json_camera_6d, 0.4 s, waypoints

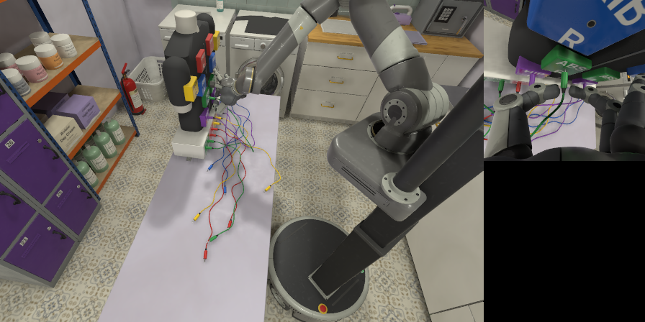R -119 -282 1107, -57 3 82, 14 -98 13, 14, tips 0 -20 158, 30 124 158, 0 17 160, -30 122 159. Base. Camera 887, 3 -64 -76
{"arm": {"position": [-0.119, -0.282, 1.107], "rotation": [-0.811, -0.183, -0.556, 0.136, -0.983, 0.125], "gripper": 0.014, "thumb": [0.000, -0.020, 0.158], "index": [0.030, 0.124, 0.158], "middle": [0.000, 0.017, 0.160], "ring": [-0.030, 0.122, 0.159]}, "base": [0.000, 0.000, 0.000]}

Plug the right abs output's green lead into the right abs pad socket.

{"arm": {"position": [-0.118, -0.283, 1.107], "rotation": [-0.810, -0.184, -0.556, 0.137, -0.983, 0.125], "gripper": 0.004, "thumb": [0.000, -0.015, 0.158], "index": [0.030, 0.125, 0.157], "middle": [0.000, 0.012, 0.160], "ring": [-0.030, 0.125, 0.156]}, "base": [0.000, 0.000, 0.000]}
